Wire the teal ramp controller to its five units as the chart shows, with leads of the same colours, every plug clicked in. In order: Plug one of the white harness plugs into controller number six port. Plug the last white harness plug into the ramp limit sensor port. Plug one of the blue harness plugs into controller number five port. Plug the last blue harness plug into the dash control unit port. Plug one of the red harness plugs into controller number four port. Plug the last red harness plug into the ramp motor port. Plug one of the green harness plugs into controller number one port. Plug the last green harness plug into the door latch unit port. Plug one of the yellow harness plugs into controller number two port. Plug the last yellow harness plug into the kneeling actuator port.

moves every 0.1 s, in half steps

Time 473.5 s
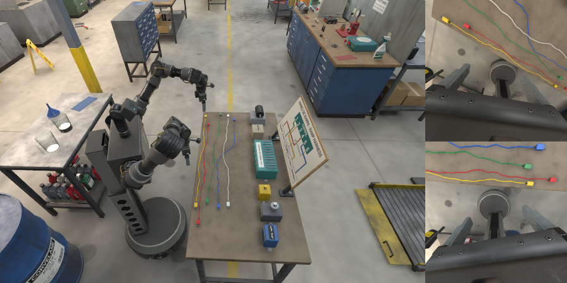C546 R457761467500600500525500403110e454668406 L479740571500600500525500403110e415672577

hold
R500496500 L500496500
R500490500e500490500 L500488500e500490500
R500478500e502478500 L500478500e500478502
R498468500e502466500 L500468500e500466502
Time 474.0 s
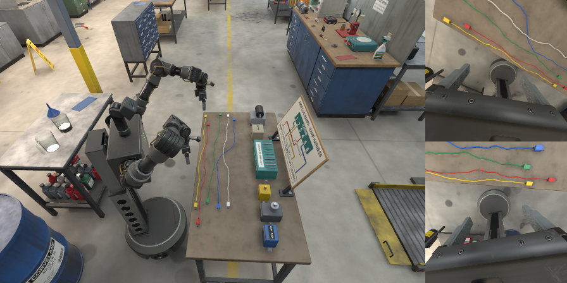C546 R457757467500600500525500403110e454665406 L479737571500600500525500403110e415669577

R498460500e500460500 L498460500e500460500
R500452500e496456498 L498450500e500456494
R500448500e494454496 L500448498e500454492
R500452498e498456498 L500454498e500456496
R500458498e500458500 L500458500e500458500
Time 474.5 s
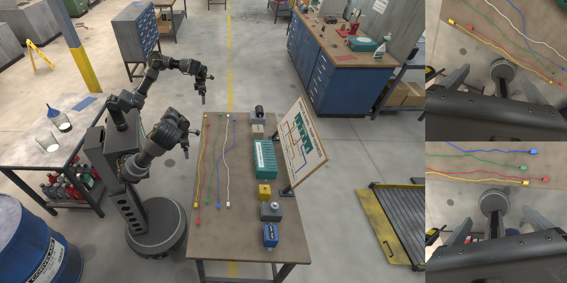C546 R457744467500600500525500403110e453654406 L479724570500600500525500403110e415658576

R500460500e500458500 L500460502e500460502
R500458502e500458500 L500458500e500458500
R500456500e500458500 L500456500e500458498
R498458500e500458500 L500458500e500458500
R498458498e500458500 L498458498e500458502
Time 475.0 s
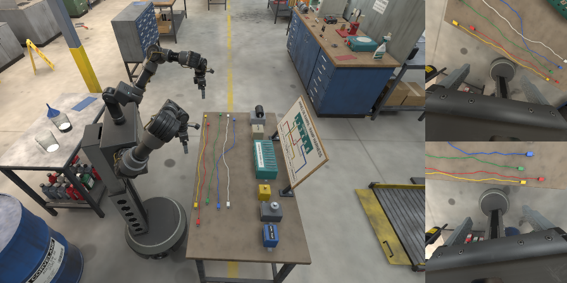C546 R457733467500600500525500403110e453642406 L479713571500600500525500403110e415646575

R500458500e500458500 L498458498e500458500
R500460500e502460500 L500460500e500460502
R500462500e502460502 L500460502e500460502
R500460500e500458500 L500460502e500458502
R500458500e500458500 L500458500e500458500
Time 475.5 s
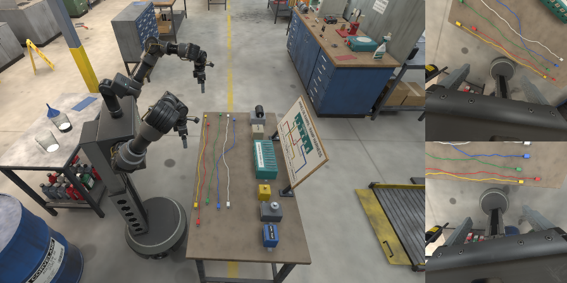C546 R457722467500600500525500403110e453631406 L479702571500600500525500403110e415635576

R500456500e500458500 L500458498e500458498
R500458500e500458500 L500458498e500458500
R500458500e500458500 L500458500e500458502
R498460500e502458500 L500460500e500458502
R500464500e504460502 L500464500e500460506
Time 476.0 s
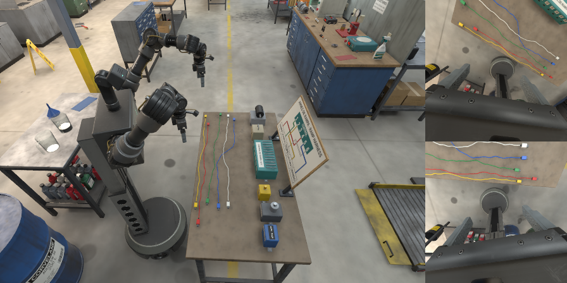C546 R457711467500600500525500403110e453620406 L479690571500600500525500403110e415624576

R500474500e506466504 L500472500e500466508
R500486500e504480502 L500484502e500480506
hold
R500498500
hold
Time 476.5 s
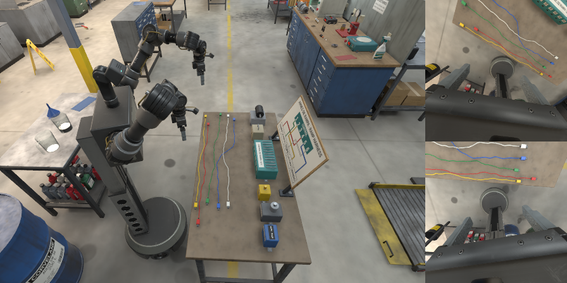C546 R457708467500600500525500403110e454615406 L479688571500600500525500403110e415619577

hold
L498498498
L498500500
L502506502500502500500
L510520502500506498500
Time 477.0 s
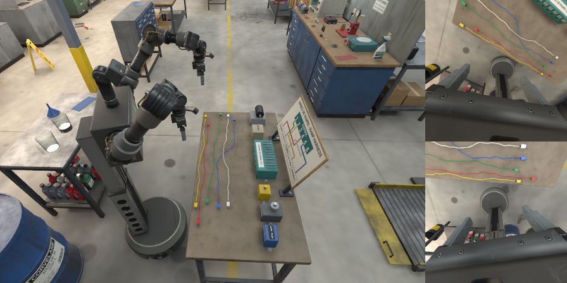C546 R457708467500600500525500403110e454615406 L479689571500600500524500403110e415619577

L518536504500510498500
L524552506502514496500
L530566506502518494500
L536582502500522492500e528554540
L542594498498526488500e530566546
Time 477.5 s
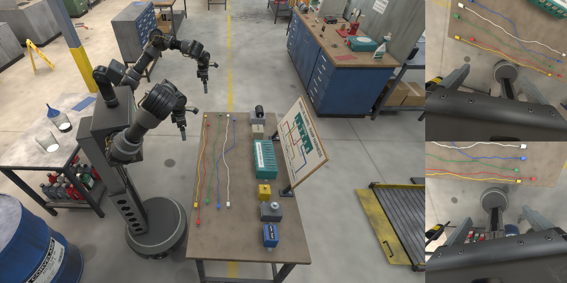C546 R457708467500600500525500403110e454615406 L487706572505600500508500400110e421628583

L546604494496526484500e526574550
L546610488494526480500e524580554
L546614482492524476500e520590558
L546616476492520470500e514600560
L544612472490516466500e506610560
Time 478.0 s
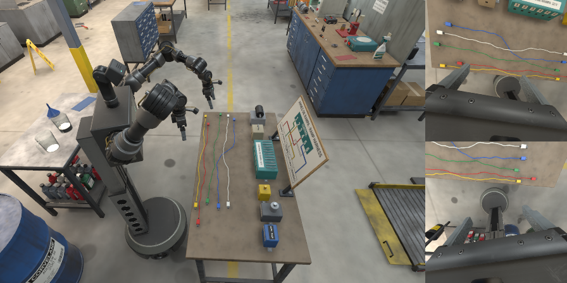C546 R457708467500600500525500403110e454615406 L499737567525596492486495401110e427651597

L540604470488510464500e496614560
L534594474486502462500e486616558
L528582484488494460500e476620556
L518570498490486458500e464620554
L510560514492478460500e454614552
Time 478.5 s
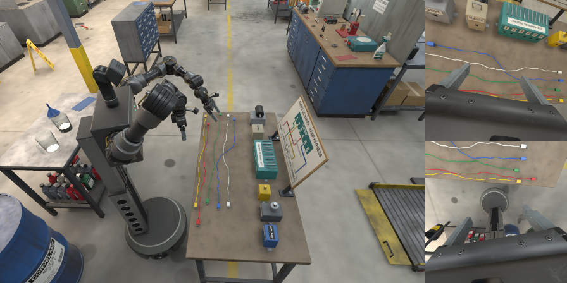C546 R457708467500600500525500403110e454615406 L507760563557581485487490401110e424682611

L500550530494472462500e444608544
L488540548496466466500e436596540
L474534566500460470500e430590534
L462528578502456476500e426578532
L448526588504454480500e422572526
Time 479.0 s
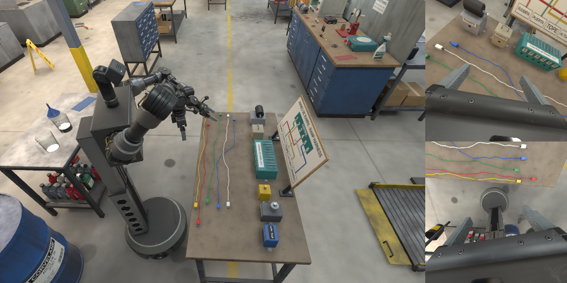C546 R457708467500600500525500403110e454615406 L501769579577563509520489403110e407707621

L440522590508454486500e428558522
L430520590510456490500e430548516
L426514586510458492500e432538514
L424512580510460496500e438530512
L426508570510464498500e448522506
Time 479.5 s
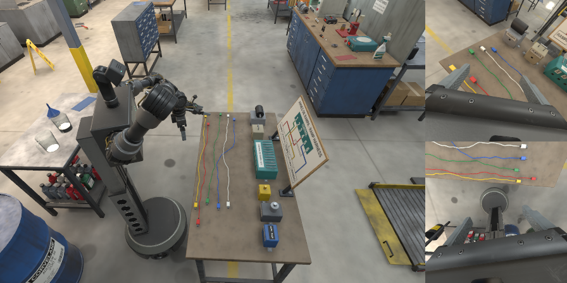C546 R457708467500600500525500403110e454615406 L482774602571556543555495416110e388718626

L434506558510470500500e458514506
L442504550508474502500e464510506
L454500538506480502500e474508504
L468500524504486500500e480502502
L482500512504492500500e488502500
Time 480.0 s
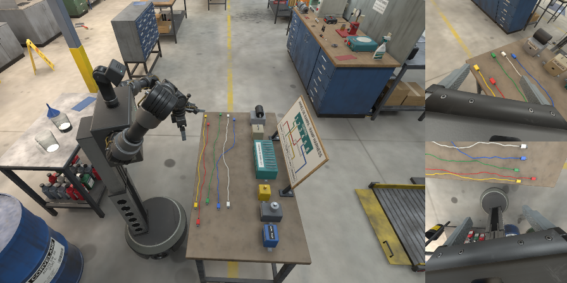C546 R457708467500600500525500403110e454615406 L469775613561553559570499428110e379721628

Le498500498
L500498502
L502498500500500500500
hold
hold
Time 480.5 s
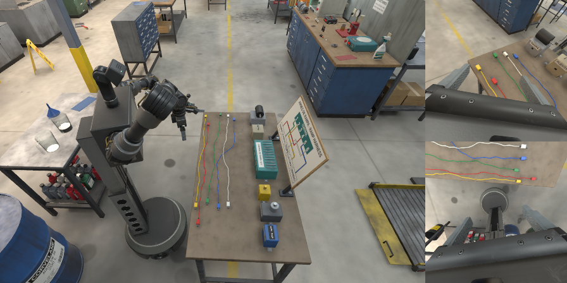C546 R457708467500600500525500403110e454615406 L469775613560553559570500429110e378722627

R500500502
R498502506502502502500
R496504512506504504500
R496506520508506504500
R496508526510508506500e524520500
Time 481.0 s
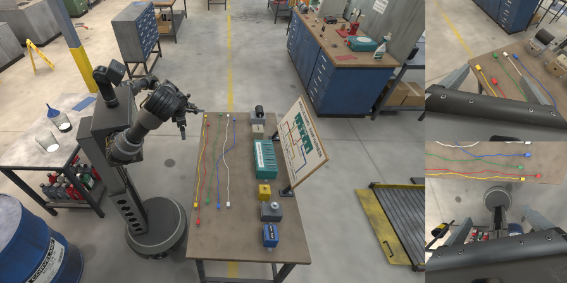C546 R456709470497600504522505403110e456617406 L469775613560553559570500429110e378722627

R492508534512512508500e530528498
R490508542516514510500e534534496
R490508548518518514500e538540496
R490506552520520516500e542544494
R488506556522524520500e544552494 L500500500
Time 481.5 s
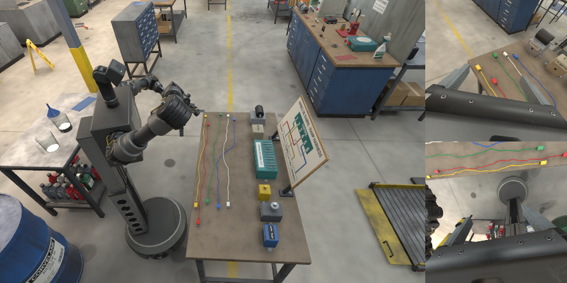C546 R454711483488597521505522402110e465626406 L469775613560553559570500429110e378722627

R486502560524526524500e546558492
R486498564526530526500e546566492
R486494566526532530500e546574492
R486490564526532534500e544580490
R484486564526532538500e544588492
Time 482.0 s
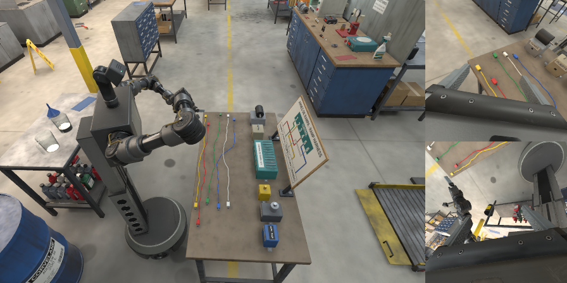C546 R450710500472583548469539413110e477644404 L469775613560553559570500429110e378722627

R484484564526532542500e540592494
R482480560526530546500e536598494
R480474554526526548500e532604492
R478470550526524550500e526610496
R480466544526522550500e520616498
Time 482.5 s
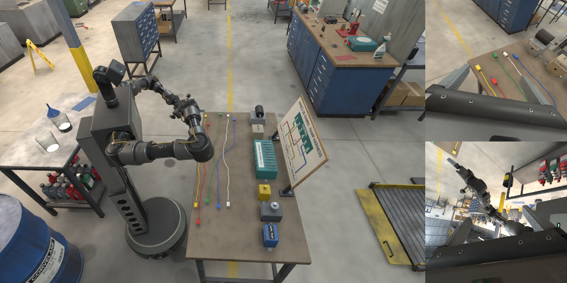C546 R445703515457554573432534435110e486670403 L469775613560553559570500429110e378722627

R484460536526522552500e512618496
R492454530526522556500e506620496
R502452522524522558500e496626494
R518452514524524560500e488626492 Le500502500
R532454506524524562500e478626490
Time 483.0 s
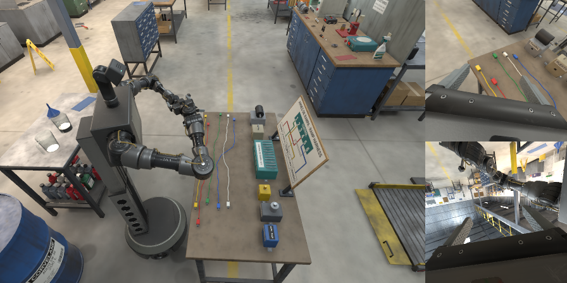C546 R446691522458512590410503457110e487702402 L469775613560553559570500429110e379721627

R548458496524526564500e470624484
R566466486522528568500e460618480
R588484478518532576500e450616476
R614508470512538586500e442610472
R642542458506544602500e434604464
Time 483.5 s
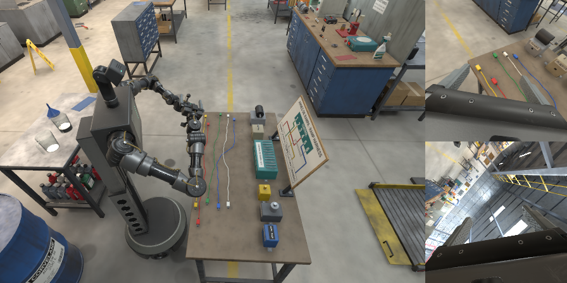C546 R470687516494478597420443482110e476732396 L469775613560553559570500429110e378722627

R658576446504548612500e430592460
R654602436504548614500e432574460
R640618426506548610500e436560460
R622628418510548604500
R608634408514552598500
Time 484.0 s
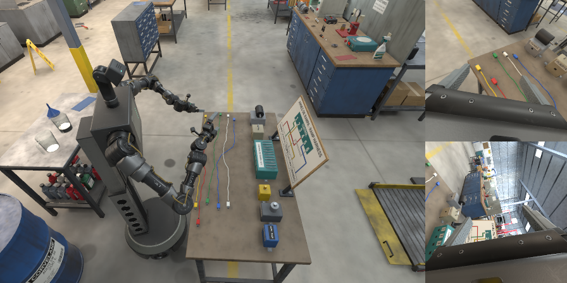C546 R508717497552496586504400494110e458751385 L469775613560553559570500429110e378721627

R592632400518554590500
R576628392522558582500
R564622382524562576500
R554614372528566570500e456522474
R544602366532572562500e458520478
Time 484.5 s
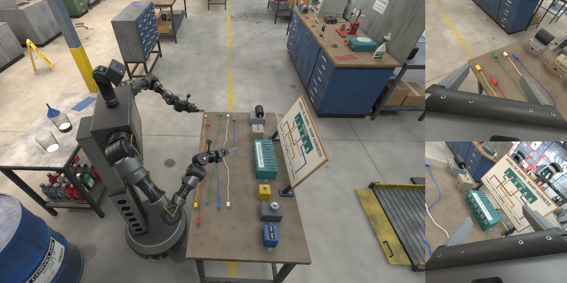C546 R526750465582530550554430453110e444759376 L469775613560553559570500429110e378722627

R536592356536578556500e456520484
R526578352538580548500e458520490
R514562356538578540500e462520498
R502548368536574534500e468520504
R494538382532570528500e474516506
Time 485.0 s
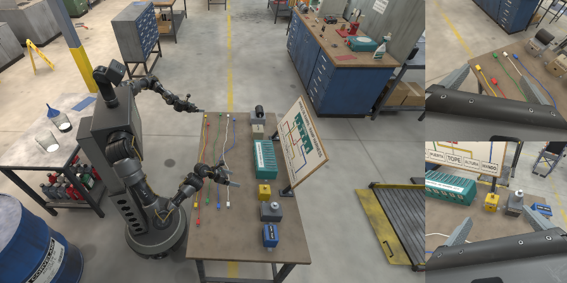C546 R530768427584554504522474406110e433765373 L469775613560553559570500429110e378722627

R486530398528562522500
R482526416526554518500
R482522430524546516500
R482518444520536514500
R482516458516528510500
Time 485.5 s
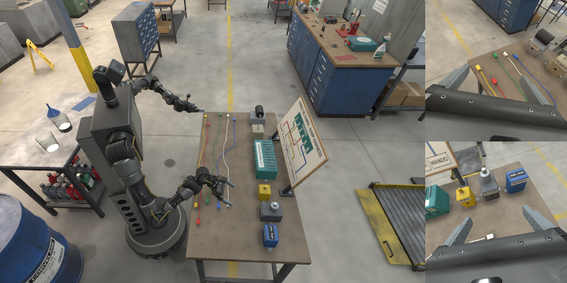C546 R524775407572568484482497402110e427768376 L469775613560553559570500429110e378722627

R486510472510522508500
R492504482506514504500
R496502492
hold
hold
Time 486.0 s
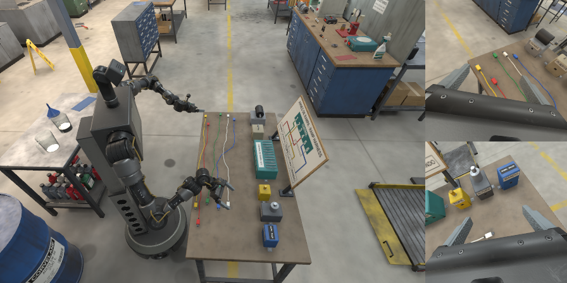C546 R523776404569570481474500404110e426768375 L469775613560553559570500429110e378722627

hold
hold
B501500501
B504500506
B510500516
B518500529
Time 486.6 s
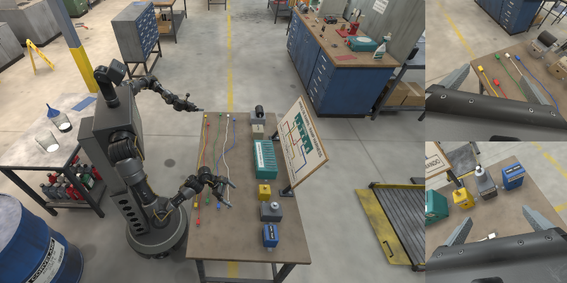C546 R527776410569570484477500403110e430768377 L467774617559553561572500431110e377722628

R506502506500500502500 L502504506 B525501540
B531501549
B536502556
L500500502500498500500 B541502564
R500498502 B545503571
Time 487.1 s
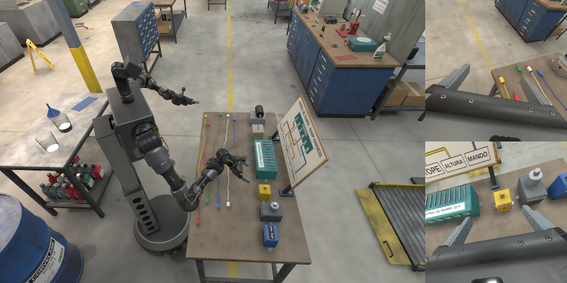C546 R555776452571571498497500400110e463769399 L453774643544553572585500448110e363722634

B548503575
L498502504 B550504578
R500500504 B551504579
B550504578
B550504576
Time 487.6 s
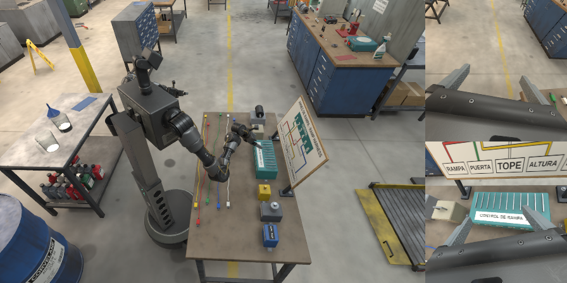C546 R577776522568571519527500404110e506768443 L423775673521553582597500475110e341722639

B547503572
B543503566
B539503561
R498498496 B534502553
L498498496 B528502542
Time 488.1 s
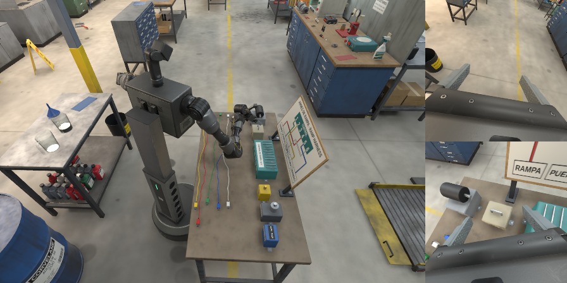C546 R580776578562571533548500412110e529768487 L396775690501553585600500498110e322722637

L502498496 B522501533
R500498494 B515501522
B507501512
R500498494 L502496496 B502501502
B500501494
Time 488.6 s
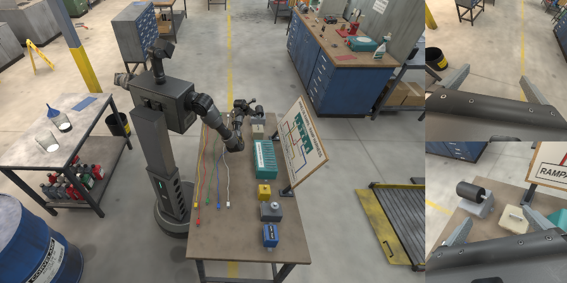C546 R579776590560571537552500415110e534768501 L390775694497553585600500503110e318722637

R500498496 L500498498 B499501485
L502502502500502500500 B499501477
R502502500 L504502502 B500501469
R502502498 B500501462
B500501455
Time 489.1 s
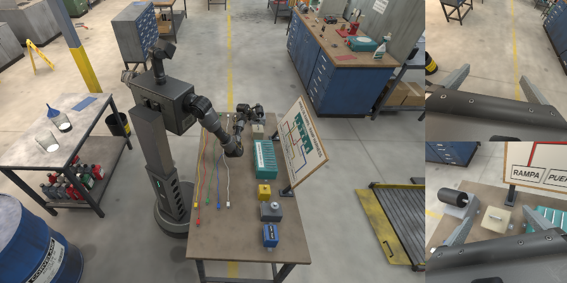C546 R586776572564571530543500410110e531769489 L409775696507553584600500491110e329721646

L502498496 B500501448
L502498498 B500501442
R500500498 B500501436
B501501431
B501501428
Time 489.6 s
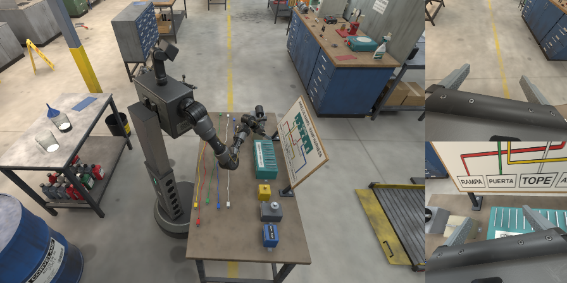C546 R594776531569571515521500402110e522769465 L451775693526553581595500469110e360722662

R500500498 B500501423
L502498498 B500501420
B501501418
R500500498 B501501418
B501501416
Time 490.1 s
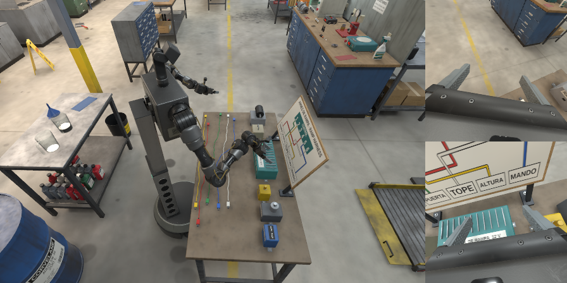C546 R589776477570571493490500400110e501769436 L502775674549553569581500442110e405722673

B501501415
B501501416
B501501417
B501501421
B501501422
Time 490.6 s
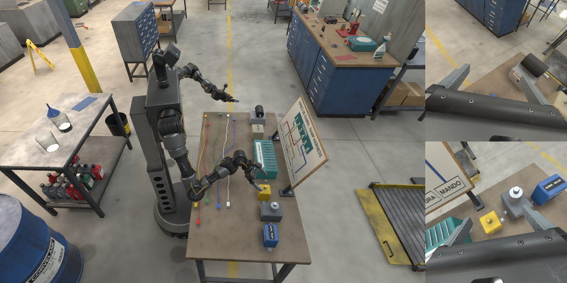C546 R569776427565571472461500408110e472769415 L545775641568553551559500420110e453722669

B501501426
B501501431
L498500502 B501501435
B501501440
R500498502 B501501447
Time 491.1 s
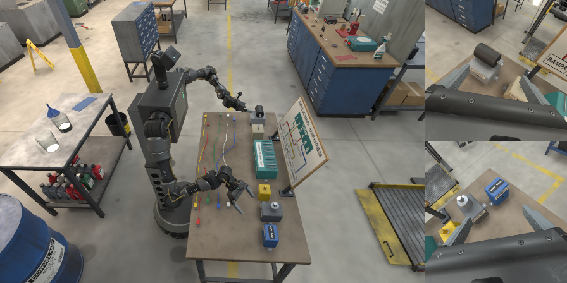C546 R542776393556571457439500421110e444769405 L571775607578553532538500408110e490722655

B501501453
B501501460
L500500502 B501501468
R502500502 B500502474
L498500502 B500502482
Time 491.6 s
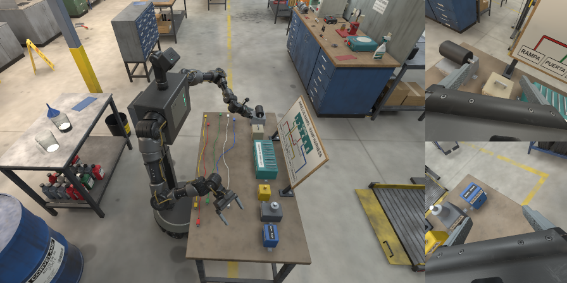C546 R525776378550571450429500429110e428769402 L582775586582553522526500403110e509722644

R502500502 L498500504 B501502490
hold
hold
hold
hold
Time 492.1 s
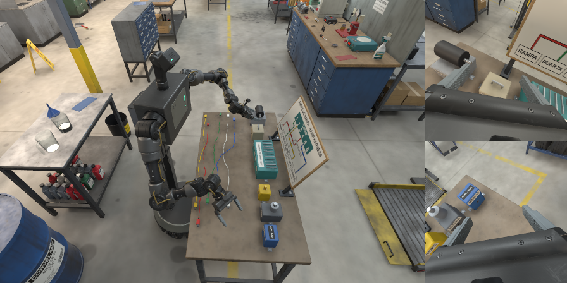C546 R524776377549571450429500430110e426769401 L583775585582553521525500403110e511721642

hold
B500500500
hold
hold
hold
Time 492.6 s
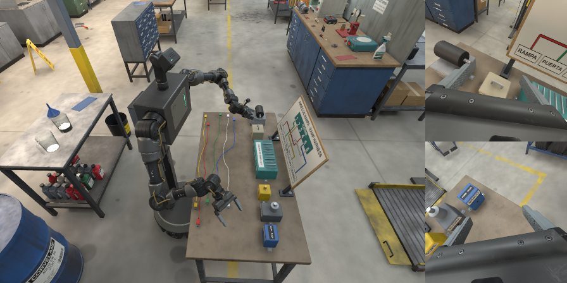C546 R524776377549571450429500430110e426769401 L583775585582553521525500403110e511721642

hold
hold
hold
R500502504502502500460 L502504510500496500460
R500506508504504500460 L506506522498490502460
R500512512506506502460 L506508546496484504460
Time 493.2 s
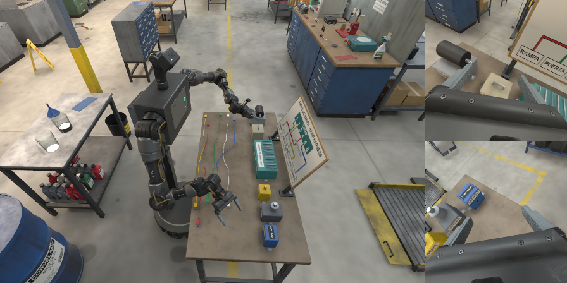C546 R524777378549572450428501431100e426768401 L583775587581553524528500404094e509725643

R498516518508508502460 L500510570496476504460
R496522526512512504460 L492502594494470504460
R496528532516516504464 L482498606492468504469
R496532536518518504500 L468500612490466504500
R496534538518520506500 L460496608488464502500
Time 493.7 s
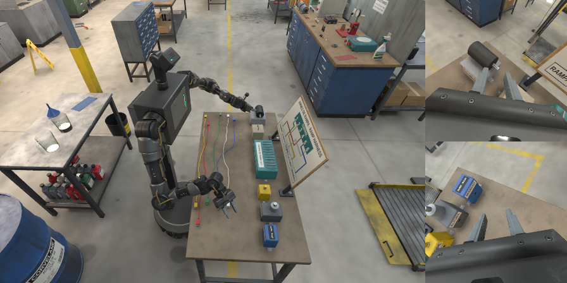C546 R523783385541579454420506441035e430768401 L579777611570560540552495415034e486744645

R496536540518520506500 L452498602488464502500
R496536540518520506500 L448502596486464502500
R498536542518520506500 L444510586486466504500
R496538542518520508500 L440518580484464506500
R496538544518520508500 L440524568484466506500e458534470
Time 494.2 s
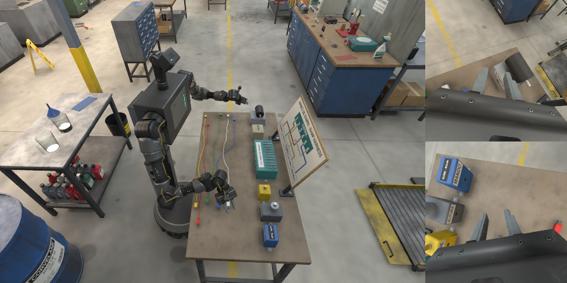C546 R522793396527588461409510459035e436770406 L564780637552569550577488437034e466760637

R496538544516520508500 L442532558482466506500
R496540546516522508500 L442540548482468508500
R496540546514522508500 L442546538480468510500
R496542548512522508500 L444552528480470512500
R496542548510524508500 L448556520478470512500
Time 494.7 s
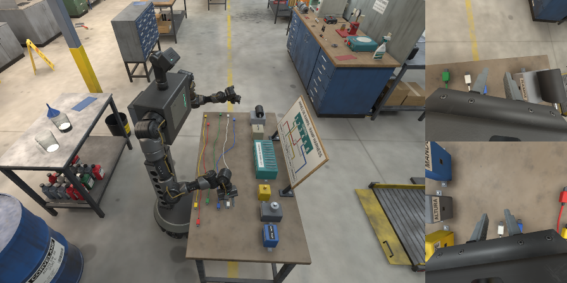C546 R521804408514594469403507479035e441772413 L548791650531582549592487464034e458769626

R496542548508524508500 L452562514478472512500
R498540546508524508500 L452568508476474514500
R496534540506522508500 L456570500476476514500
R496530538504520506500 L458570494476478514500
R498526530502516504500 L466562492480484514500
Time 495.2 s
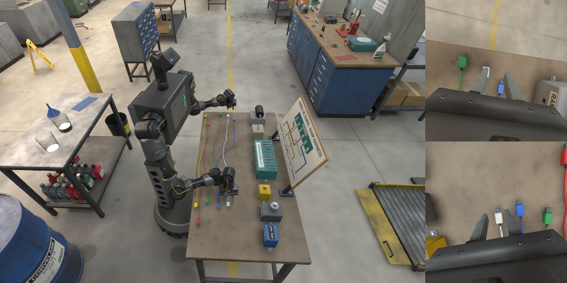C546 R520814420501596473400501501035e446773420 L535810651510594534599494489034e458776612

R498520524502512502500 L474550492484488512500
R500514516 L482534494490492508500
R500508510 L490520496494494504500
L494510498
L498502498
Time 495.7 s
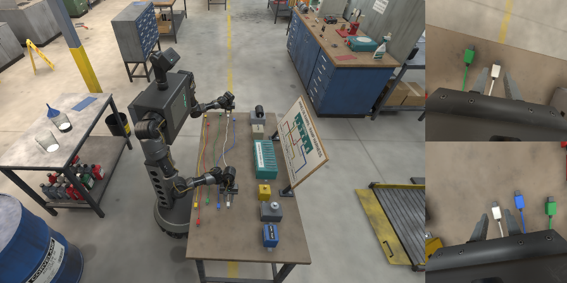C546 R520818424498597474400500506035e447774422 L531818650501597526600500496034e460777608

R500500500
hold
R500504500 L500502500
R500518500 L502516502
R500532502502498500500 L502532502
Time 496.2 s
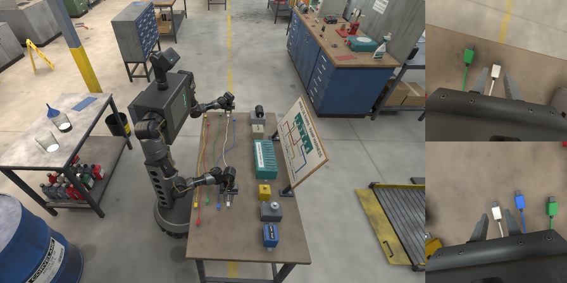C546 R520819424498597474400500506035e447774423 L531819650501597526600500496034e460777607

R502538502 L502538500
R500538500500498500500 L502534500
R500528500 L500524500
R500516500 L500516500
R500506500
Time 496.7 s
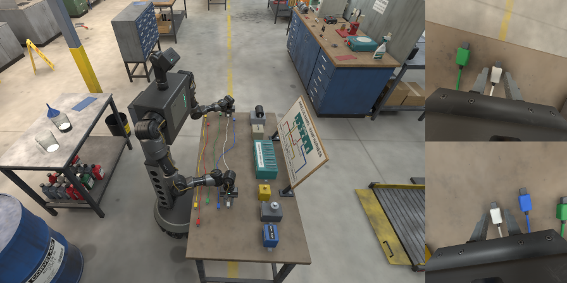C546 R521828424499597475400500504035e446776427 L532827650501597526600500496034e461778604

hold
L498500500
hold
hold
hold
R500500500500500500465 L500500500500500500465
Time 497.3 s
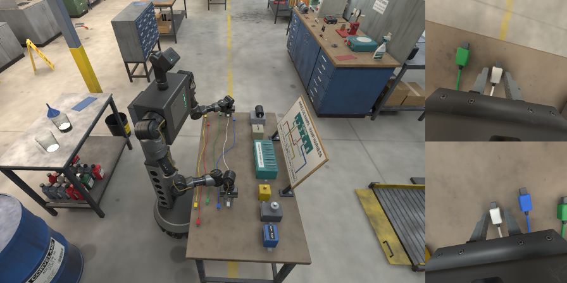C546 R520828424499597475400500504035e446776427 L531828650501597526600500496034e461778604

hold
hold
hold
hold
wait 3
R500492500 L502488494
